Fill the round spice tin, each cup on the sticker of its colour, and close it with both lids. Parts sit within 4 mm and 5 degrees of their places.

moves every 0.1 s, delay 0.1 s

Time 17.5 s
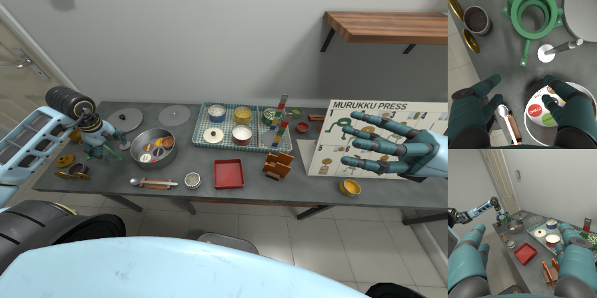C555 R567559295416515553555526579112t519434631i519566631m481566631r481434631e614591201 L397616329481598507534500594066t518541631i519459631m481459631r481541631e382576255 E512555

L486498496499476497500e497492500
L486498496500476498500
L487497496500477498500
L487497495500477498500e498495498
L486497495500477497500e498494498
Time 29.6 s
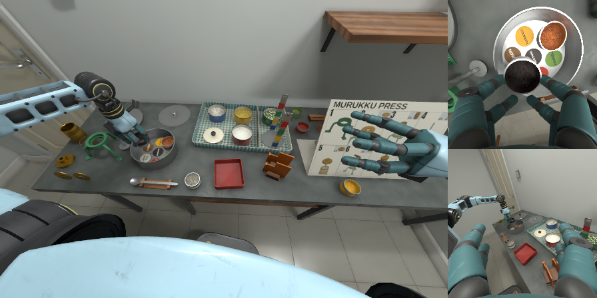C555 R567558295416515553555526579112t519434631i519566631m481566631r481434631e614591201 L417615339499600499591501457049t518533631i519467631m481485628r481515628e382546272 E512555

L508500502500524499500t500494499i500510498m500492502r500508502
L508500502501524500500m500495501r500505501
L508500502501523500500t500491499i500515498m500501500r500499500
L506499501500518500500t500487498i500520496m500508498r500492498
Li500521496m500509498r500491498
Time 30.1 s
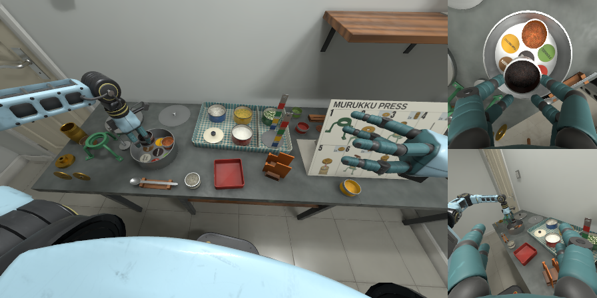C555 R567558295416515553555526579112t519434631i519566631m481566631r481434631e614591201 L421616340499600500570500429050t518533631i519467631m481478630r481522630e384543275 E512555

Li500519496m500506498r500494498
Lt500489498i500517497m500499500r500501500
Lt500492499i500513498m500494502r500506502
Lt500494499i500510498m500492502r500508502
L501500499501501500500t500495500i500509499m500492502r500508502
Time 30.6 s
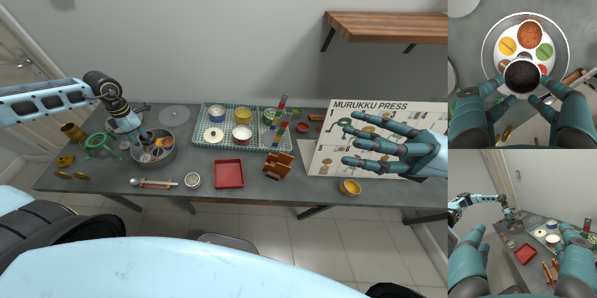C555 R567558295416515553555526579112t519434631i519566631m481566631r481434631e614591201 L421616340500600499566500425050t518533631i519467631m481482629r481518629e384542276 E512555

L503500500501506500500i500510499m500496501r500504501
L504500500500511500500t500491498i500515497m500503499r500497499
L504499500500512500500t500487497i500520495m500509497r500491497
L503499500500509500500t500487497i500521495m500509497r500491497
Lt500488498i500519496m500505499r500495499
